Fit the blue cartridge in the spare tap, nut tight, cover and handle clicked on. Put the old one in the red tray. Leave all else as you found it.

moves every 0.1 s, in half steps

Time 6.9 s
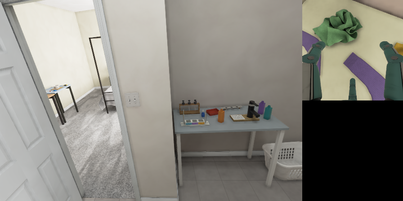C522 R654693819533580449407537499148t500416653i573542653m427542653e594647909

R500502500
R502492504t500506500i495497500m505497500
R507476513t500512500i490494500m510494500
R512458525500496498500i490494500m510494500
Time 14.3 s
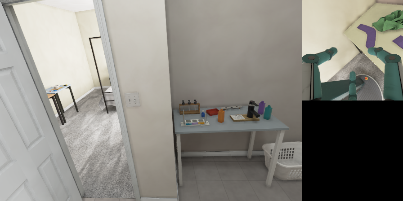C522 R659649901574557466434571475089t500447653i546526653m454526653e623648977

B491501446
B492501453
B493501460
R500502500 B494501467
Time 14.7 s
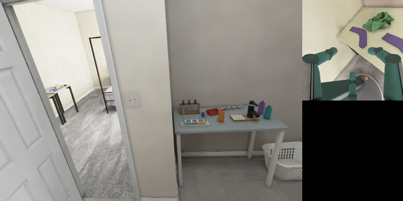C522 R651649900569557455431571485089t500447653i546526653m454526653e626648980

B495501475
B497501482
R502504500 B498501490
hold
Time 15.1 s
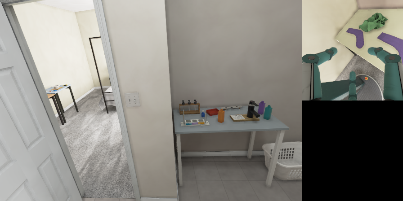C522 R648649900566558451430571489089t500447653i546526653m454526653e628648982

hold
hold
R484500500498506502500 B500500500
R468500503496514502500
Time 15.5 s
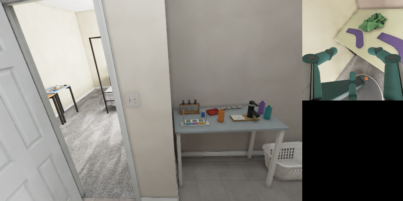C522 R647649900565557450430570490089t500447653i546526653m454526653e628648982

R447498505494524503500
R433496506492530503500
R425496505489534505500
R423496505489536505500
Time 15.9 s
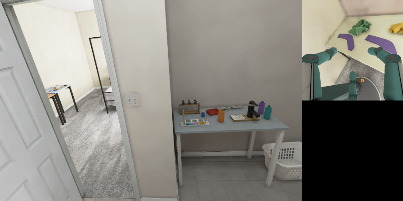C522 R633648901552555435427569500089t500447653i546526653m454526653e631649987

R421496504489536505500
R421496504489536505500
R421496502489536505500
R421496504489536505500
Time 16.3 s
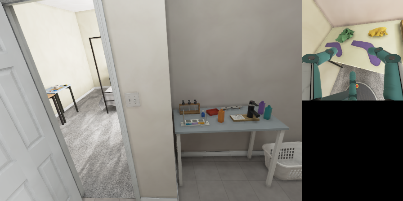C522 R616646901531551420427567514089t500447653i546526653m454526653e635648989

R421496504489536505500
R421496502489538505500
R423496505491538505500
R423496507491536507500
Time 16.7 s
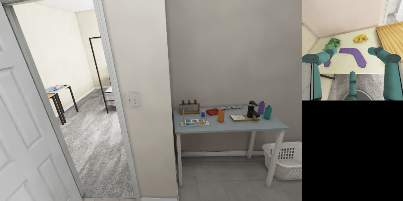C522 R599645902507545411430566528089t500447653i546526653m454526653e638648990

R423494509489536507500
R422494512489536507500
R424494517491536509500
R424494521491536509500
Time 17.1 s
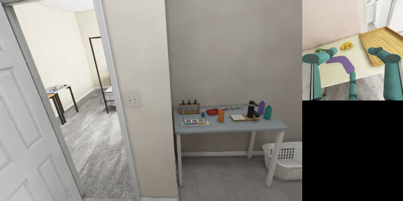C522 R582643904481539410436565541089t500447653i546526653m454526653e640648990

R425494525491536511500
R425494529493536511500
R426492533493536511500
R428492537493536513500
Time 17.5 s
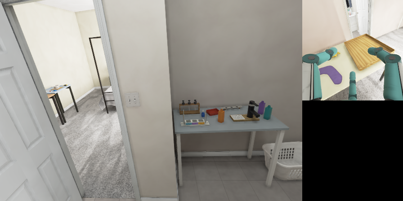C522 R565640911456531416443563553089t500447653i546526653m454526653e641648990

R430492541494536516500
R431492546494536516500
R431490551494534516500
R432490556496534518500
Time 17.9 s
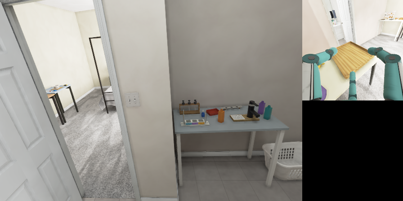C522 R550638921433521429451559564089t500447653i546526653m454526653e643648989

R432490562498534518500
R435490566498534518500
R439490570498534518500
R442492575498534518500
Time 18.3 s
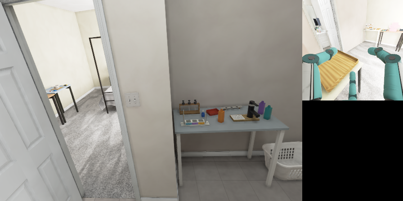C522 R535635935416511447460555574089t500447653i546526653m454526653e642648987

R446492583500534516500
R451492590501536514500
R458494596499536512500
R466496599499534510500
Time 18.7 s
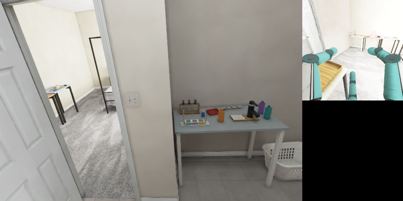C522 R525633954405501470474551582089t500447653i546526653m454526653e641648985

R476498604501534508500
R484498607501534506500
R492502606500532502500
R496502602500528500500
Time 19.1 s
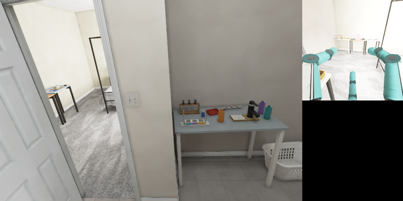C522 R521632977400497493492550586089t500447653i546526653m454526653e641648983

R497502592500526500500
R498502578500522500500
R499502556500516500500
R498502536500510500500
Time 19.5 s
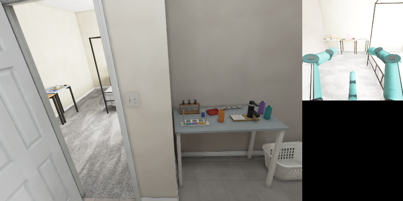C522 R520632995400497508505550586089t500447653i546526653m454526653e640648982

R500504518500506500500
hold
hold
R500502498
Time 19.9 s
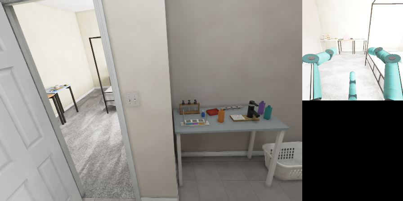C522 R520632997401497510507550586089t500447653i546526653m454526653e640648981

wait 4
R500504500
hold
hold
hold
B501500500
B505500500
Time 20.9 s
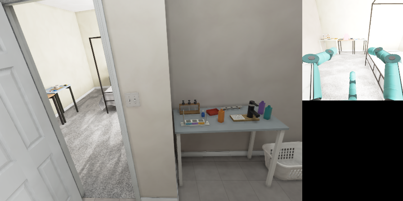C522 R520632997401497510507550586089t500447653i546526653m454526653e640648981

B511500500
B518500499
B524500499
B530500499
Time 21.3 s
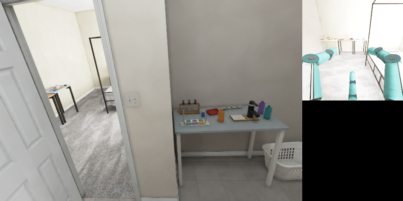C522 R514632997401497510507550586089t500447653i546526653m454526653e633648982

B536500499
B541500498
B547500498
B551500499
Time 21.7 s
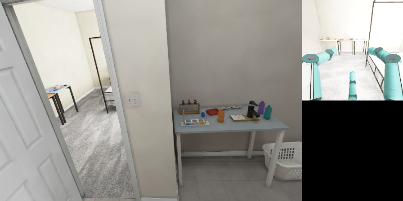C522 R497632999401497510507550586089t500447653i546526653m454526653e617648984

B556500499
B559500499
B563500499
B566500499
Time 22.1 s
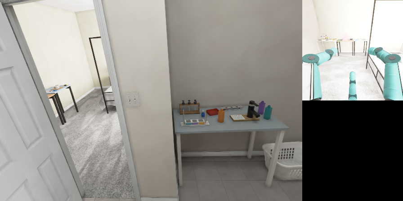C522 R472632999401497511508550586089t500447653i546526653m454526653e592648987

B570500499
B572500499
B574500499
B575500499
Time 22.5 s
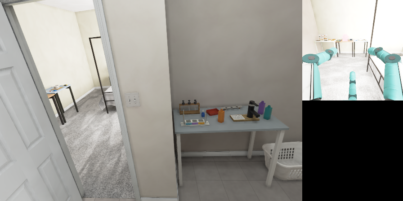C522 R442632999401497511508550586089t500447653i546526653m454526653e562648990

B576500499
B576500499
B576500499
B576500499
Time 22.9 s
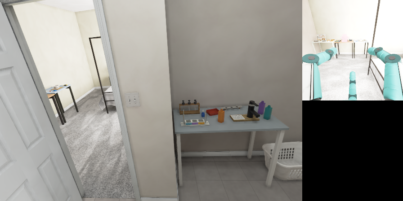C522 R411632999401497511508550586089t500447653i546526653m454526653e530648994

B574500499
B572500499
B570500499
R502502500 B567500500
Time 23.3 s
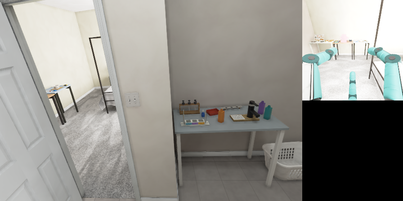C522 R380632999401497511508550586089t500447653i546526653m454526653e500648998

B564500500
B561500499
B557500499
B552500499
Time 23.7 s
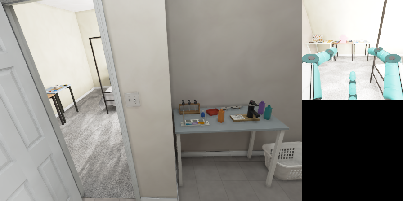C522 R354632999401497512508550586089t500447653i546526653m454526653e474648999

B547500500
B542500500
B537500500
B532500499
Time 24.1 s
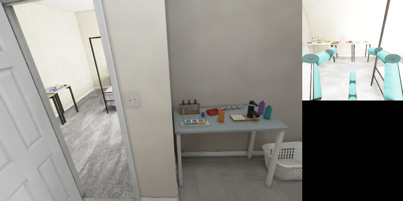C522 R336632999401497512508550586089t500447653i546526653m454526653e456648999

B526500499
B519500500
B513500500
B507500500
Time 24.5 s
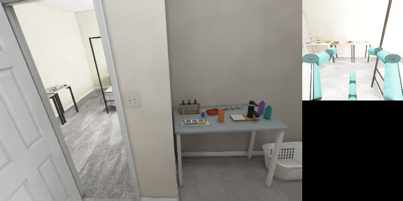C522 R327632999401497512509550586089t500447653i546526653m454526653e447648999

B503500502
B504500507
B508500514
B513500522
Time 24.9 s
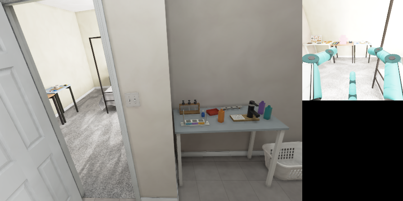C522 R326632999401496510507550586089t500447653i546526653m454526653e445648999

B517500529
R494506497 B522500535
B526501541
B530501547
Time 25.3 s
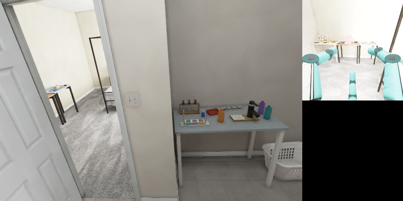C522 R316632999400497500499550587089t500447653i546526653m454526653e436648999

B533501553
B537502558
B540502565
R496502498 B543503568
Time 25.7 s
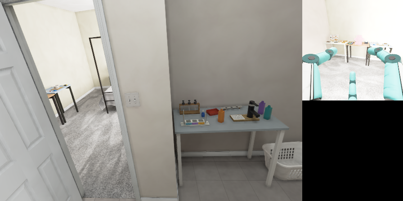C522 R303632984401497483484550585089t500447653i546526653m454526653e422648999

B545503572
B548503576
B550504578
R500504498 B552504582
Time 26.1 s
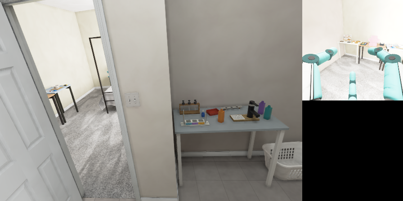C522 R291632951407497462466550579089t500447653i546526653m454526653e404648994

B554504584
B554504584
B555505587
B555505587
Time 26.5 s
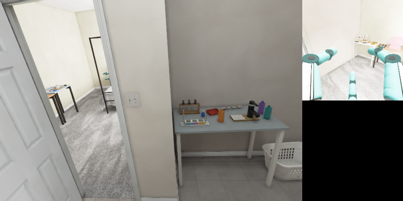C522 R287632912420497440447550568089t500447653i546526653m454526653e386648981

B555505586
B554505584
B554505584
B553504581
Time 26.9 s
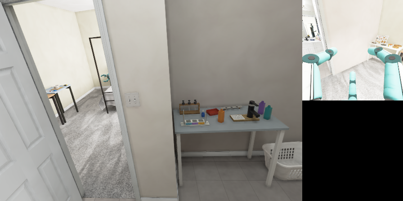C522 R293632872438497422431550553089t500447653i546526653m454526653e371648964

R502502498 B550504578
B549504577
B546504573
B544504568
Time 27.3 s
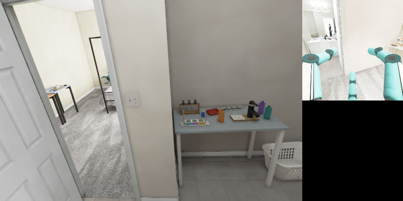C522 R308632838457497410421550536089t500447653i546526653m454526653e362648946

B541503563
B538503558
R500502502 B534503553
B531502548
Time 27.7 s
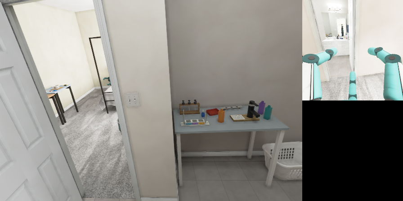C522 R324632814474497403416550521089t500447653i546526653m454526653e358648931

B527502539
B523502533
R500502502 B518501527
B514501520
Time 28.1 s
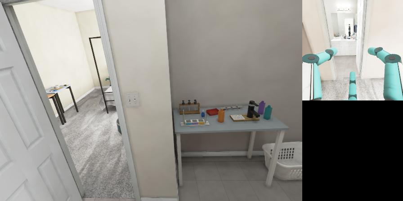C522 R336632801485497401414550512089t500447653i546526653m454526653e357648921

B510501515
R498500504 B506501509
B505501504
B515501502
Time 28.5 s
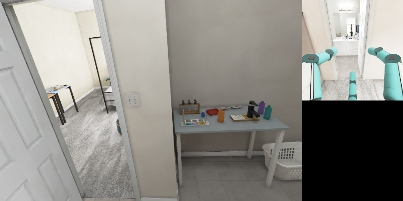C522 R338632798488497401414550509089t500447653i546526653m454526653e357648917

B530501501
B543501496
B547500492
B542500491
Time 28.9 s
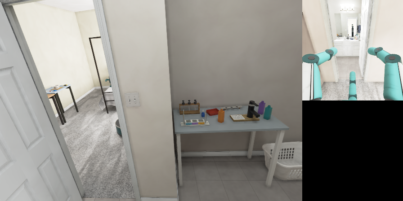C522 R339632783489497401414550508089t500447653i546526653m454526653e355648902

B529500491
hold
hold
hold
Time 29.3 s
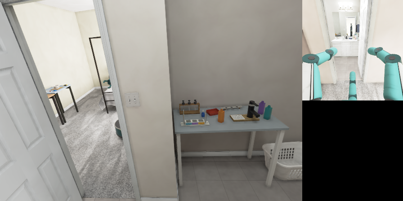C522 R335632775487497401414550510089t500447653i546526653m454526653e354648895

hold
hold
hold
hold
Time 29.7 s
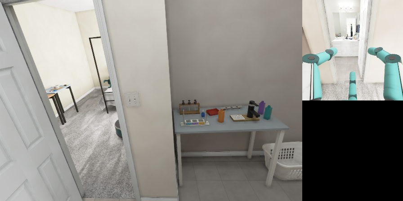C522 R336632775488497401414550509089t500447653i546526653m454526653e354648895

hold
hold
hold
hold
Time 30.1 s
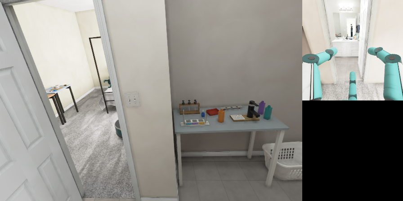C522 R336632776488497401414550509089t500447653i546526653m454526653e354648895

B503500501
B511500503
B521500504
B531500504
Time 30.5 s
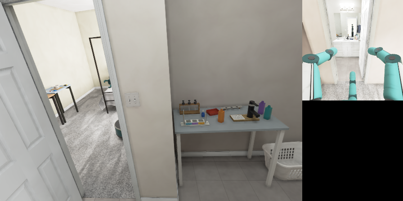C522 R338631772489496401414550507089t500447653i546526653m454526653e354648891

B540500504
B548500507
B555500510
B561500513
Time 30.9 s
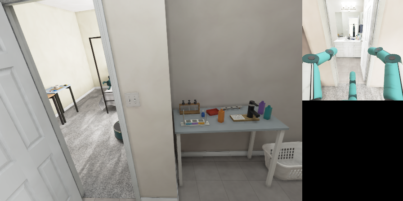C522 R339632752492497400414550505089t500447653i546526653m454526653e352648872

B566500514
B569500516
B570500517
B571501519
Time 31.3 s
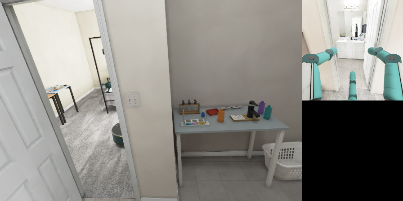C522 R343632723496497400413550501089t500447653i546526653m454526653e350648843

B569501518
B566501517
B562500515
B557500514
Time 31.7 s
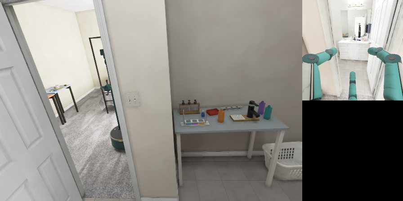C522 R349632694501497400413550497089t500447653i546526653m454526653e350648815

B550500513
B542500512
B533500509
B524500507
